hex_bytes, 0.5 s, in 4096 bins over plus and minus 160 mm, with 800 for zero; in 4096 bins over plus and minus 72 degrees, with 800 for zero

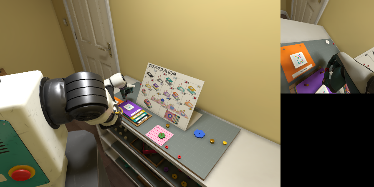R -154 669 970, 0 100 0, 28 0 96, 4, tips 17 33 106, 19 60 108, 7 44 66, -10 42 58, -22 41 53. Base. Camera 1558, -5 56 83, 100 8 0

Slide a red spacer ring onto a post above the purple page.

7F87FF895800800800FEC800800800800800800800800800800800800800800800800800800
